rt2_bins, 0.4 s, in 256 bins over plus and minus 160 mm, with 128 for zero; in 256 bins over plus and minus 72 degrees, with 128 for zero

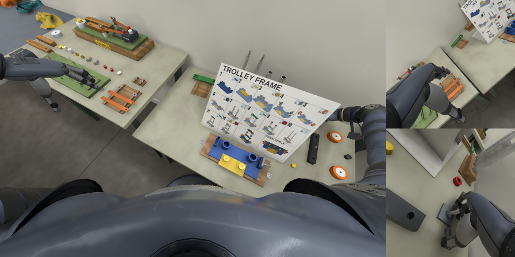R 467 -599 -3, 19 -8 -98, 49 87 3, 30, tips 16 16 107, 16 78 107, 6 43 74, -10 40 66, -21 39 60. L 380 349 303, 0 0 -100, -77 64 0, 96, tips 15 12 123, 21 -106 124, 4 -106 125, -13 -107 122, -28 -104 102. Base. Head 0 63. Camera 114 0 613, 45 0 -89, 0 -100 0

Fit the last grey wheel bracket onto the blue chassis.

0 128 128 126 128 128 129 196 128 133 128 128 125 128 128 128 128 128 128 128 128 128 128 128 128 128 128 128 128 0 128 128 128 128 128 128 128 128 128 128 128 128 128 128 128 128 128 128 128 128
